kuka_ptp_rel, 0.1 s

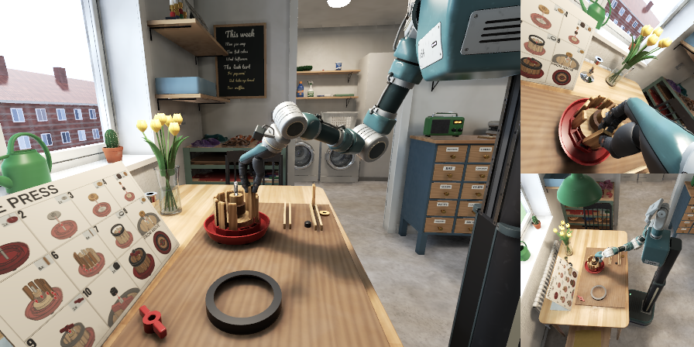R joints 18 16 -46 107 -11 -91 64, 493 -29 924, 4 0 -100, 95 -31 4, 4, tips 14 36 124, 25 54 126, 5 56 125, -10 43 56, -22 42 51. Torso joints 845. Base. Camera 254 612 1136, 31 -92 -24, -95 -31 -1

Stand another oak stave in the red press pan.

PTP_REL {A1 -0.23, A2 0.19, A3 -0.09, A4 -0.87, A5 -0.24, A6 0.67, A7 0.96}
GRIP(0.0)
